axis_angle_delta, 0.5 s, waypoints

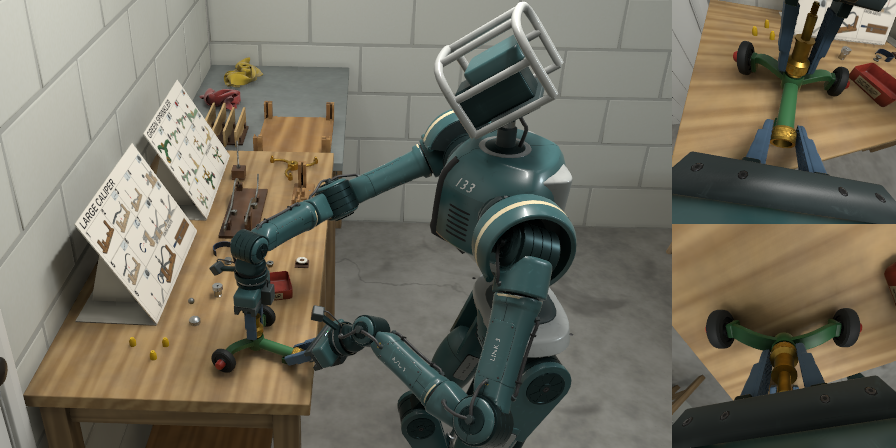R 540 -5 62, -1 0 -100, -33 -94 0, 34. L 455 48 24, 70 -43 -57, -53 -85 0, 31. Base. Camera 540 1348 1111, -11 -86 -51, -99 12 1

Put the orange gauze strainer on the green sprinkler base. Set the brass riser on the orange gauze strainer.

right position: 0.1 0.0 -0.1; rotation: -0.01 0.00 -1.00 59.5; gripper: 2.5
left position: 0.0 0.0 0.0; rotation: -0.03 -0.15 0.99 0.1; gripper: 2.0
base: 0.0 0.0 0.0
